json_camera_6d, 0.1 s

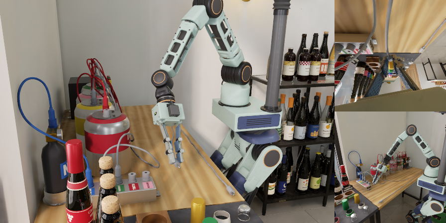R 27 148 1030, 16 91 -38, 89 4 46, 16. Base. Camera 551, 0 -96 -29
{"arm": {"position": [0.027, 0.148, 1.030], "rotation": [-0.437, 0.410, 0.801, 0.886, 0.041, 0.462], "gripper": 0.016}, "base": [0.000, 0.000, 0.000]}

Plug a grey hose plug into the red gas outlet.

{"arm": {"position": [-0.010, 0.136, 1.017], "rotation": [-0.594, 0.290, 0.750, 0.794, 0.063, 0.605], "gripper": 0.008}, "base": [0.000, 0.000, 0.000]}
